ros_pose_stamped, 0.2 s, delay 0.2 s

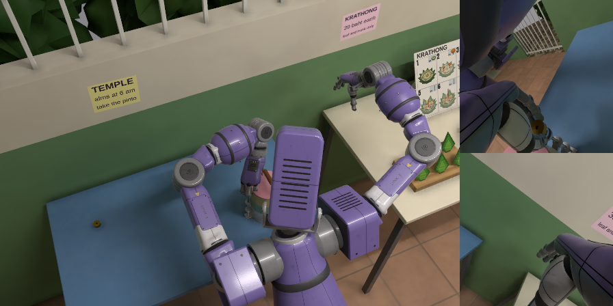R 544 -466 294, 0 0 -100, 100 0 0, 96, tips 15 -12 123, 21 106 124, 4 106 125, -13 107 122. L 391 -3 185, 0 0 -100, 79 -62 0, 19, tips 15 -29 124, 24 -63 125, 6 -63 125, -10 -43 56. Base. Camera -403 379 1502, 57 -23 -79, -40 -92 -2
right_pose: {position: {x: 0.5439, y: -0.4664, z: 0.2944}, orientation: {x: 0.707, y: 0.707, z: 0.000, w: 0.000}}
right_gripper: {position: 0.0960}
right_thumb: {thumb_x: 0.0149, thumb_y: -0.0121, thumb_z: 0.1230}
right_index: {index_x: 0.0211, index_y: 0.1057, index_z: 0.1242}
right_middle: {middle_x: 0.0040, middle_y: 0.1063, middle_z: 0.1253}
right_ring: {ring_x: -0.0125, ring_y: 0.1067, ring_z: 0.1216}
left_pose: {position: {x: 0.3912, y: -0.0027, z: 0.1849}, orientation: {x: -0.900, y: -0.436, z: 0.001, w: 0.001}}
left_gripper: {position: 0.0194}
left_thumb: {thumb_x: 0.0150, thumb_y: -0.0288, thumb_z: 0.1239}
left_index: {index_x: 0.0239, index_y: -0.0629, index_z: 0.1253}
left_middle: {middle_x: 0.0065, middle_y: -0.0634, middle_z: 0.1247}
left_ring: {ring_x: -0.0100, ring_y: -0.0429, ring_z: 0.0560}
base: {forward: 0.0000, left: 0.0000, turn_left: 0.000}

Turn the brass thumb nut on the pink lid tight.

right_pose: {position: {x: 0.5437, y: -0.4663, z: 0.2946}, orientation: {x: 0.707, y: 0.707, z: 0.000, w: 0.000}}
right_thumb: {thumb_x: 0.0149, thumb_y: -0.0120, thumb_z: 0.1231}
right_index: {index_x: 0.0211, index_y: 0.1056, index_z: 0.1243}
right_ring: {ring_x: -0.0126, ring_y: 0.1067, ring_z: 0.1216}
left_pose: {position: {x: 0.3911, y: -0.0027, z: 0.1866}, orientation: {x: -0.868, y: -0.496, z: 0.000, w: 0.000}}
left_gripper: {position: 0.0254}
left_thumb: {thumb_x: 0.0148, thumb_y: -0.0251, thumb_z: 0.1241}
left_index: {index_x: 0.0239, index_y: -0.0654, index_z: 0.1254}
left_middle: {middle_x: 0.0065, middle_y: -0.0666, middle_z: 0.1249}
left_ring: {ring_x: -0.0099, ring_y: -0.0421, ring_z: 0.0557}
base: {forward: 0.0000, left: -0.0001, turn_left: 0.000}
